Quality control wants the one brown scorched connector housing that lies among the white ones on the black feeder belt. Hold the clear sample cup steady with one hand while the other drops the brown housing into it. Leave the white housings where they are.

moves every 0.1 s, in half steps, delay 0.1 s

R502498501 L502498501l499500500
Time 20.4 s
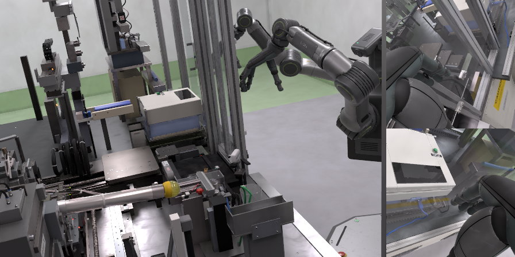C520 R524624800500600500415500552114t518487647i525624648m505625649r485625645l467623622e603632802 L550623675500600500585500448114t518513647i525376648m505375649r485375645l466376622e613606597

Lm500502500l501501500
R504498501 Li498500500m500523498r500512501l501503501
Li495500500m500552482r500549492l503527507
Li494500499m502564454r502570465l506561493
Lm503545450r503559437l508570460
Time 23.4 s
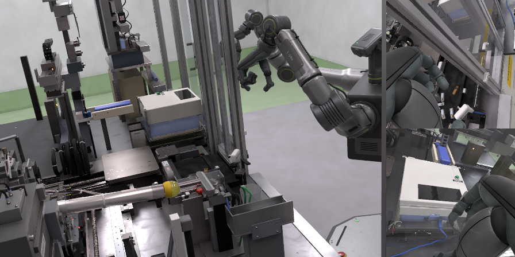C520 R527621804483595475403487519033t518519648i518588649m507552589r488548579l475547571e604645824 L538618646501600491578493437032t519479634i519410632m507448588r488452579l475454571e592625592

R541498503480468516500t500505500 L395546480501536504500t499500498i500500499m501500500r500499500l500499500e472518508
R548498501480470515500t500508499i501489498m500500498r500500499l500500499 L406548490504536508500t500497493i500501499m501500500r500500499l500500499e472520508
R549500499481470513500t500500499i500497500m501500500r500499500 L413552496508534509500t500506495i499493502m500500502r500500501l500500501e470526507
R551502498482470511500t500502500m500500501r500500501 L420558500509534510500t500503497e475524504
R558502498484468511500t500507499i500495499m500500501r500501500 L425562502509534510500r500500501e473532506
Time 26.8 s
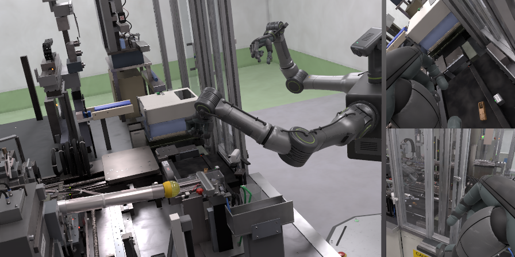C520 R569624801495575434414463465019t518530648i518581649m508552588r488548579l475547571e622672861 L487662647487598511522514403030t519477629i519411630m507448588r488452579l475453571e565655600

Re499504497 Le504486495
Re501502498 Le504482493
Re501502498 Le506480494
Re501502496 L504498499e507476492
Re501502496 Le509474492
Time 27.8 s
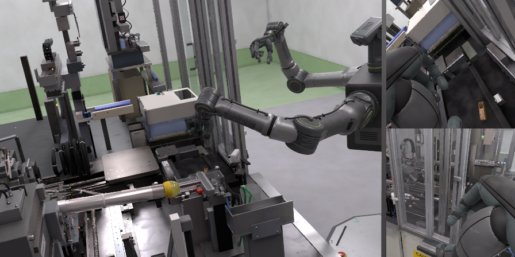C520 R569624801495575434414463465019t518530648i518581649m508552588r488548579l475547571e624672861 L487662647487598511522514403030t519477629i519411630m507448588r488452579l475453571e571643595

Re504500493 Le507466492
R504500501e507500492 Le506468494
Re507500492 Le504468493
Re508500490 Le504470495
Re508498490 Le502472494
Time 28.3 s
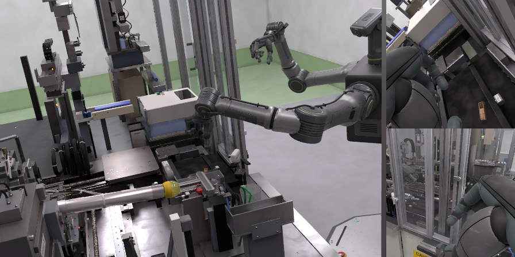C520 R570624801495575434414463465019t518530648i518581649m508552588r488548579l475547571e625672860 L487662647487598511522514403030t519477629i519411630m507448588r488452579l475453571e574633593

Re508498490 Le501476496
Re508498488 Le499478496
Re508498488 Le499480496
Re509498486 Le499482496
Re509496486 Le497484495
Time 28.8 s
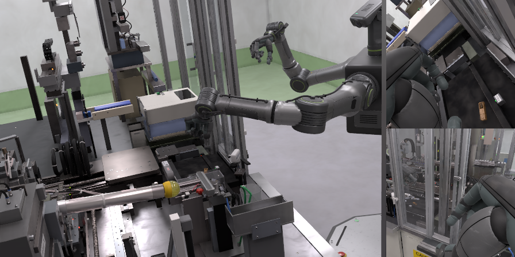C520 R570624801495575434414463465019t518530648i518581649m508552588r488548579l475547571e627671858 L487662647487598511522514403030t519477629i519411630m507448588r488452579l475453571e575626592

Re509496486 Le497486497
Re510496484 Le497488497
Re510496484 Le497490497
Re510496484 Le496492499
Re511496485 Le496494499
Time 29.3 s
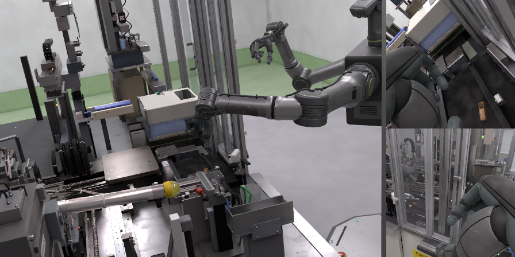C520 R570624801495575434414463465019t518530648i518581649m508552588r488548579l475547571e630670856 L487662647487598511522514403030t519477629i519411630m507448588r488452579l475453571e576620591

Re512494483 Le496494499
Re513494481 Le496494499
Re513492479 Le496496499
Re513492479 Le496498501
Re513492479 Le495498503
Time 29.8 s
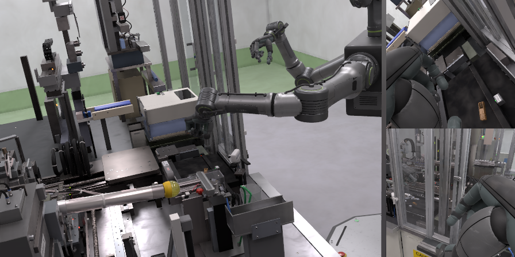C520 R570624801495575434414463465019t518530648i518581649m508552588r488548579l475547571e633669853 L487662647487598511522514403030t519477629i519411630m507448588r488452579l475453571e576616590

Re515492480 Le495498503
Re513490479 Le497500503
Re513490479 Le496500505
Re513488479 Le496500505
Re516488478 Le496500505
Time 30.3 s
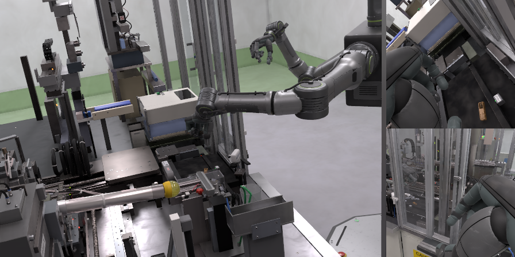C520 R570624801495575434414463465019t518530648i518581649m508552588r488548579l475547571e636667850 L487662647487598511522514403030t519477629i519411630m507448588r488452579l475453571e576613590

Re516486476 Le496500507
Re516486476 Le496500507
Re516484476 Le497500509
Re516484476 Le497500509
Re516482476 Le496500511
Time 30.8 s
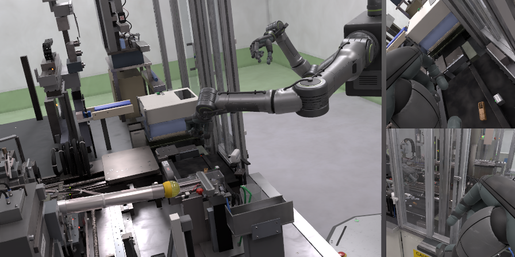C520 R570624801495575434414463465019t518530648i518581649m508552588r488548579l475547571e640665845 L487662647487598511522514403030t519477629i519411630m507448588r488452579l475453571e576611590

Re516482476 Le496498511
R502496501e516480476 Le496498511
Re516480476 Le497498514
Re516478476 Le497498514
Re518480477 Le497498516
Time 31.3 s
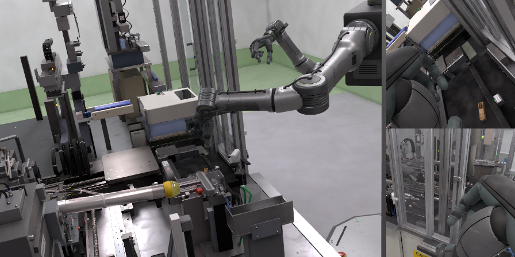C520 R569624801495575434414463465019t518530648i518581649m508552588r488548579l475547571e644661841 L487662647487598511522514404030t519477629i519411630m507448588r488452579l475453571e577609591

Re516480478 Le497498514
Re513482481 Le497498514
Re512484483 Le496498513
Re510484484 Le496498513
Re509486486 L504494501e496500513
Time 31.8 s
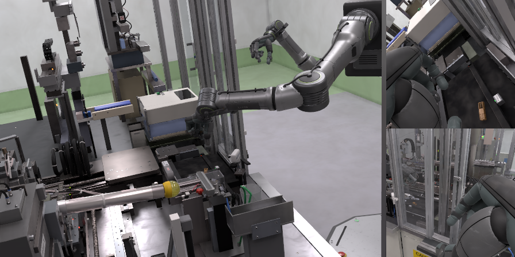C520 R569624801495575434414463465019t518530648i518581649m508552588r488548579l475547571e648657837 L487662647487598511522514403030t519477629i519411630m507448588r488452579l475453571e577607593

Re506486487 Le496500511
hold
R504496501e503488491 Le496502511
Re503490492
hold
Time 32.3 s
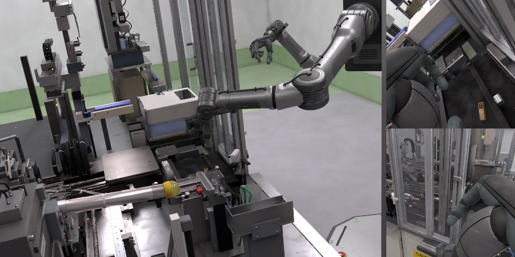C520 R569624801495575434414463465019t518530648i518581649m508552588r488548579l475547571e650655835 L487662647487598511522514403030t519477629i519411630m507448588r488452579l475453571e577606594

Re502494494 Le495504509
hold
hold
hold
hold
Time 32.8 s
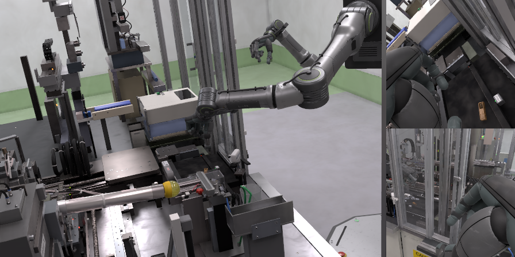C520 R569624801495575434414463465019t518530648i518581649m508552588r488548579l475547571e651654834 L487662647487598511522514403030t519477629i519411630m507448588r488452579l475453571e577605595

E499501
E485514
E461536
E438557
E432562
E449547
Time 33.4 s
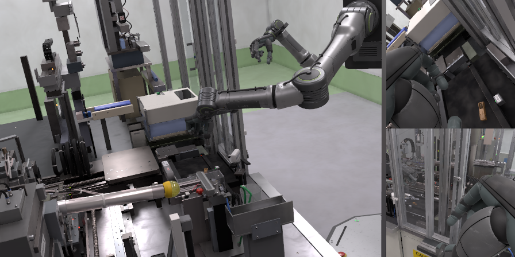C520 R569624801495575434414463465019t518530648i518581649m508552588r488548579l475547571e651654834 L487662647487598511522514403030t519477629i519411630m507448588r488452579l475453571e577605595

R504498501
hold
hold
hold
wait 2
L500520510498504496500
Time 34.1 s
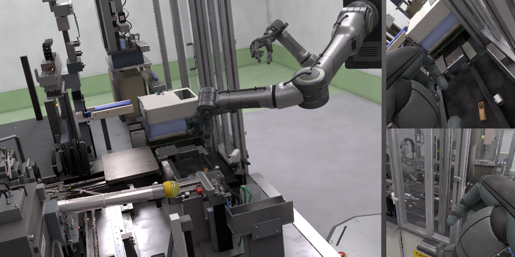C520 R569624801495575434414463465019t518530648i518581649m508552588r488548579l475547571e651654834 L487662647487598511522514403030t519477629i519411630m507448588r488452579l475453571e578605595

L493542518496508490500
L489562524495514482500
L487566526493518474500
L491564526489522470500
L495562526487524466500
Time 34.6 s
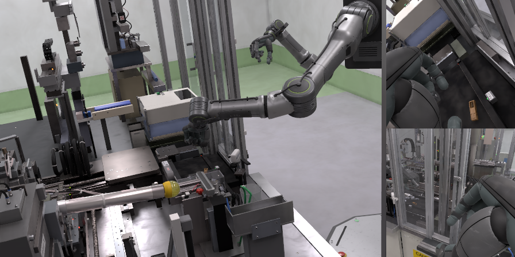C520 R569624801495575434414463465019t518530648i518581649m508552588r488548579l475547571e651654834 L486672650498600509515509402030t519477629i519411630m507448588r488452579l475453571e571615605

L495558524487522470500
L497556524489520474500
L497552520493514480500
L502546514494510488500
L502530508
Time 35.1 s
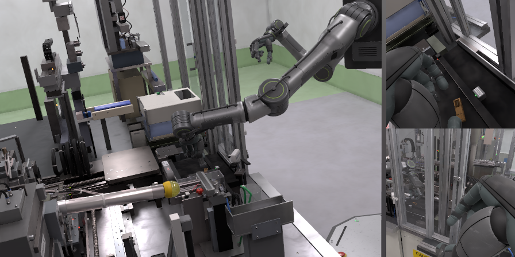C520 R569624801495575434414463465019t518530648i518581649m508552588r488548579l475547571e651654834 L485685655519598502502502400030t519477629i519411630m507448588r488452579l475453571e554620630

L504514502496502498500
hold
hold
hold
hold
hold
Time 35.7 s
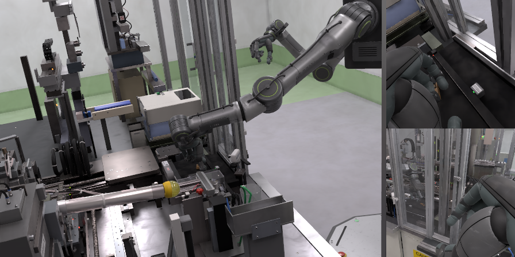C520 R569624801495575434414463465019t518530648i518581649m508552588r488548579l475547571e651654834 L485689655521598500501500400030t519477629i519411630m507448588r488452579l475453571e550619637

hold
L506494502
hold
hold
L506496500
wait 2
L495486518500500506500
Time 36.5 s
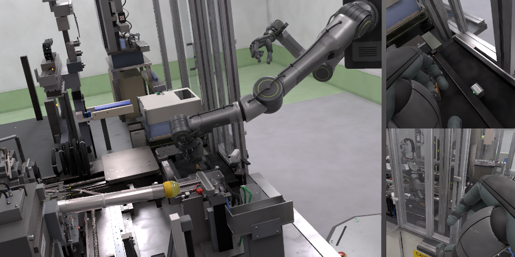C520 R569624801495575434414463465019t518530648i518581649m508552588r488548579l475547571e651654834 L485688655521598500501500400030t519477629i519411630m507448588r488452579l475453571e550619637

L485480536502498510500
L474480553502498514500
L472488559502496516500
L476502553500496514500
L485512542500496512500
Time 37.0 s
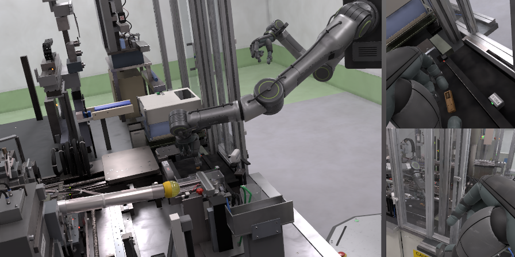C520 R570624801495575434414463465019t518530648i518581649m508552588r488548579l475547571e651654834 L480686663514599501502500400030t519477629i519411630m507448588r488452579l475453571e551621637

L493512524500498506500
hold
hold
hold
hold
L504500500500506500500
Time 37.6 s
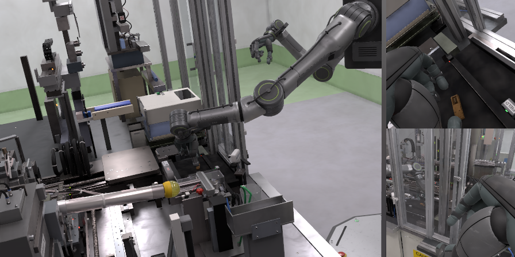C520 R569624801495575434414463465019t518530648i518581649m508552588r488548579l475547571e651654834 L478688667510599500503500400030t519477629i519411630m507448588r488452579l475453571e551623639

L504506500500512500500
L506510500500512500500
L508512502
L508510500
L506510500
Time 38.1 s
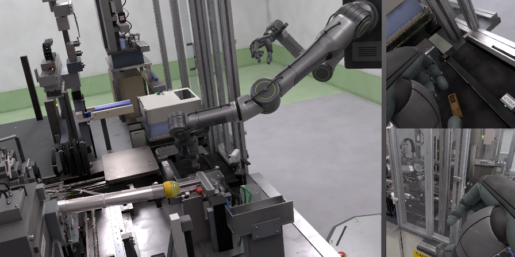C520 R569624801495575434414463465019t518530648i518581649m508552588r488548579l475547571e651654834 L478691667510599500497500400030t519477629i519411630m507448588r488452579l475453571e549622643

L506510500
L504510500
L504510500
L504510500
L506510502
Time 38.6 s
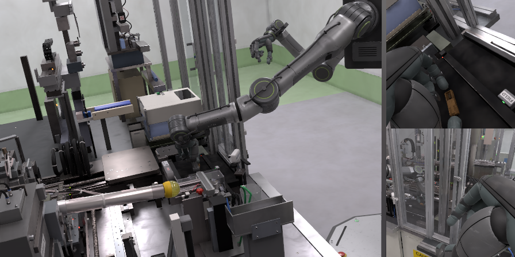C520 R569624801495575434414463465019t518530648i518581649m508552588r488548579l475547571e651654834 L478694667510599500498500400030t519477629i519411630m507448588r488452579l475453571e548621644

L506510502
L506510502
L506496502
hold
Li500499500
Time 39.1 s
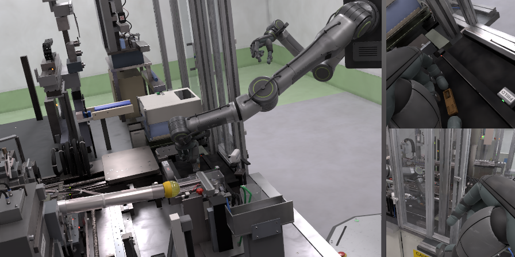C520 R570624801495575434414463465019t518530648i518581649m508552588r488548579l475547571e651654833 L478695667510599500498500400030t519477629i519411630m507448588r488452579l475453571e547621646

L506496500t500501500
hold
hold
Lt500497499i500503499
Lt501495499i501505499
hold
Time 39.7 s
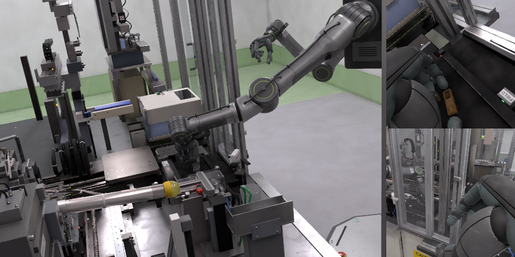C520 R569624801495575434414463465019t518530648i518581649m508552588r488548579l475547571e651654834 L478695667510599500497500400030t519477629i519411630m507448588r488452579l475453571e548622645

L504496502t501497500i501505500
Lt500496500i500505500
L506498502t500501500i499500500
Lt500499499i500501499m500500498r500500499l500500499
L506500500t500496498i500503498m500500496r500500496l500500497
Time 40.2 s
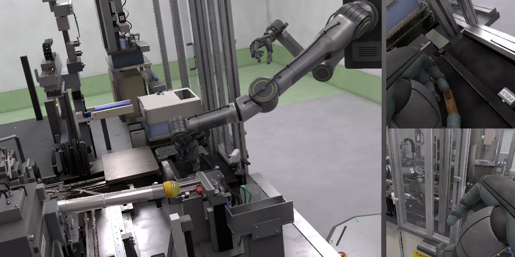C520 R569624801495575434414463465019t518530648i518581649m508552588r488548579l475547571e651654834 L478695667510599500498500400023t520473628i520416630m507448588r488452579l475453571e548621646

Lt500496499l501500497
Lt500496499i500505499m500500496r500500496l501499497
L506498502m500500496r500500497l501499497
Lm500500496r500500497
Lm500500496r500500497l500500497
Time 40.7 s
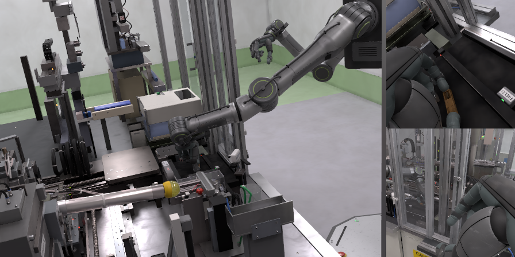C520 R570624801495575434414463465019t518530648i518581649m508552588r488548579l475547571e651654834 L478695667510599500498500400022t520472627i520417629m507448583r488452574l475452566e547621646

Li501504499m500500496r500499497
Lr500499497l500500497
Lm500500497r500499497l500499497
hold
Lm500499498r499499498
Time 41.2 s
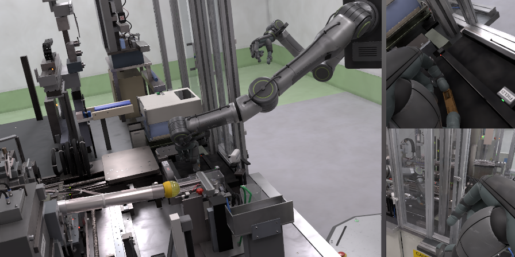C520 R569624801495575434414463465019t518530648i518581649m508552588r488548579l475547571e651654834 L478695667510599500498500400022t520472627i520417629m507448577r489451569l475452562e547621646

hold
hold
L508486498m500499499r500498499l500499499
L510470496498498498500
L514448486498494496500
L521432479496490494500
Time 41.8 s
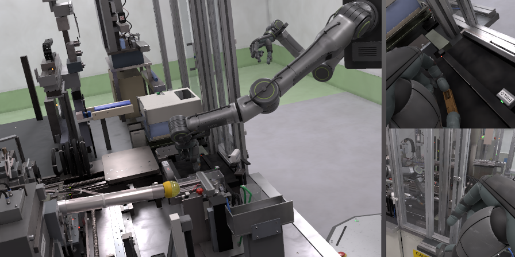C520 R569624801495575434414463465019t518530648i518581649m508552588r488548579l475547571e651654834 L478693667511599499498500400023t520472628i520417629m507446574r488449567l474450560e548622644

L531418465496484488500
L541410457494478484500
L556404448493472478500
L568404444491466474500
L578410444493462472500
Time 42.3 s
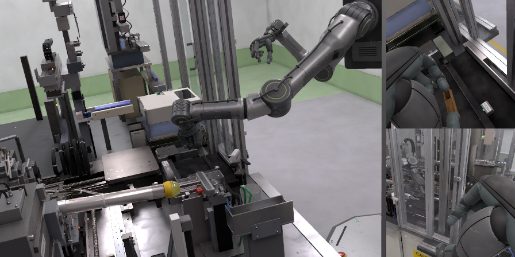C520 R569624801495575434414463465019t518530648i518581649m508552588r488548579l475547571e651654834 L486676658521598497512494401023t520472628i520417629m507446574r488449566l474450560e555620628

L584418446493462470500
L589430453495460470500
L591440459495460468500
L597450467497460468500
L601456473497460468500
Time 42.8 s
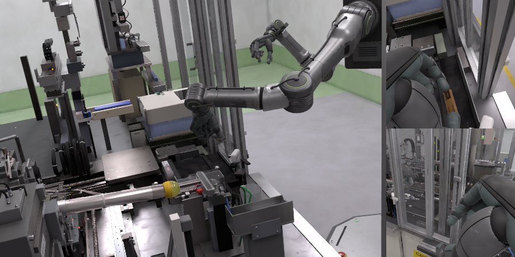C520 R570624801495575434414463465019t518530648i518581649m508552588r488548579l475547571e651654834 L504660648541591500537484409023t520472628i520417629m507446574r488449566l474450560e569610605

L607464481497460468500
L608470489499460470500
L610478499501462470500
L608482507501464470500
L609488519503466470500
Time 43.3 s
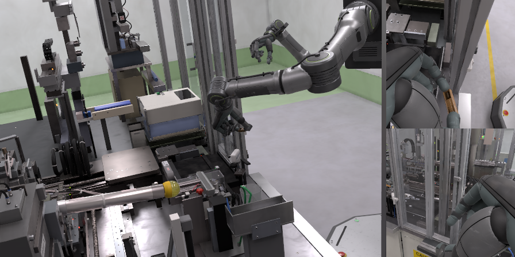C520 R570624801495575434414463465019t518530648i518581649m508552588r488548579l475547571e651654834 L527654646558580513556472422023t520472628i520417629m507446574r488449566l474450560e584592586

L611492531503466470500
L615496545505466472500
L616498558505468472500
L614500571507472472500
L609502585507474472500
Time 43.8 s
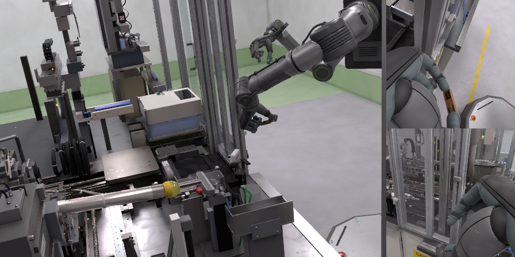C520 R570624801495575434414463465019t518530648i518581649m508552588r488548579l475547571e651654834 L551652655569566529565460436023t520472628i520417629m507446574r488449566l474450560e592568580

L599502597509478474500
L589502607509482478500
L579500616509488480500
L568496624509490482500
L556494628508494484500
